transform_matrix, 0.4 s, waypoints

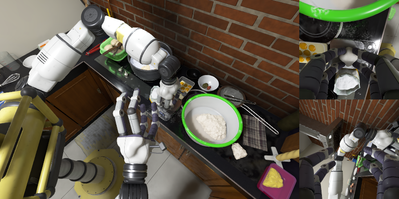R 611 119 386, 17 98 12, 41 4 -91, 113, tips 29 -71 235, 29 68 235, -29 68 235, -29 -68 235. L 782 291 45, 3 -3 -100, -71 -71 0, 22, tips 30 23 234, 29 -24 234, -29 -26 234, -29 25 234. Camera 647 -190 892, 1 53 -85, 99 -12 -7
right matrix: 0.894 0.413 0.174 0.611 -0.209 0.041 0.977 0.119 0.396 -0.910 0.122 0.386; gripper: 0.113; thumb: 0.029 -0.071 0.235; index: 0.029 0.068 0.235; middle: -0.029 0.068 0.235; ring: -0.029 -0.068 0.235
left matrix: 0.706 -0.707 0.034 0.782 -0.707 -0.707 -0.032 0.291 0.047 -0.002 -0.999 0.045; gripper: 0.022; thumb: 0.030 0.023 0.234; index: 0.029 -0.024 0.234; middle: -0.029 -0.026 0.234; ring: -0.029 0.025 0.234

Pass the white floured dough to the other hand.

right matrix: 0.987 0.017 0.161 0.651 -0.160 0.242 0.957 0.142 -0.023 -0.970 0.242 0.317; gripper: 0.111; thumb: 0.029 -0.069 0.235
left matrix: 0.706 -0.707 0.034 0.782 -0.707 -0.707 -0.032 0.291 0.047 -0.001 -0.999 0.044; gripper: 0.006; thumb: 0.030 0.021 0.233; index: 0.029 -0.020 0.233; middle: -0.029 -0.021 0.233; ring: -0.029 0.020 0.233
